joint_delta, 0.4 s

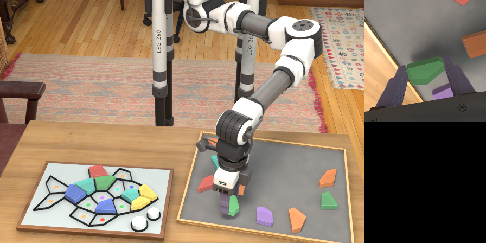R joints -52 98 100 89 83 81 76, 795 80 50, 0 1 -100, -93 38 1, 53. Torso joints 668. Base. Camera 1680 18 946, -80 -5 -60, -6 100 0

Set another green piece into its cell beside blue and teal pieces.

R566522486511476512311490
